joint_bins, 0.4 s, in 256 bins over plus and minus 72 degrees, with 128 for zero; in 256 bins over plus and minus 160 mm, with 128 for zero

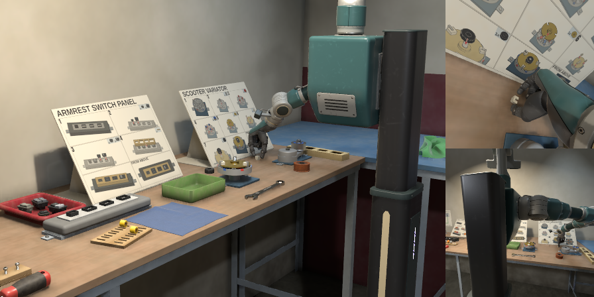R joints 74 68 -101 86 52 -37 55, 580 -411 22, -1 0 -100, 97 -24 -1, 15, tips 15 26 124, 15 68 125, 6 43 74, -10 40 66, -21 39 59. Torso joints 726. Base. Camera -605 1492 515, 57 -80 -21, -82 -58 0

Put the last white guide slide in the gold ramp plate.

127 127 128 127 127 129 129 34 128 130 128 128 127 128 128 128 128 128 128 128 128 128 128 128 128 128 128
